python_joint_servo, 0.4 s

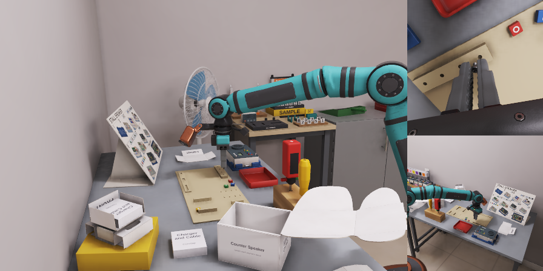R joints 42 15 90 0 75 -23, 607 -497 59, 0 0 -100, 32 95 0, 8. Camera 998 720 515, -24 -94 -26, -96 26 -4
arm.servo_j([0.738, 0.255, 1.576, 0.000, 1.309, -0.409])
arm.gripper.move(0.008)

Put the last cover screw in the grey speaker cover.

arm.servo_j([0.882, 0.273, 1.489, 0.000, 1.379, -0.552])
arm.gripper.move(0.000)
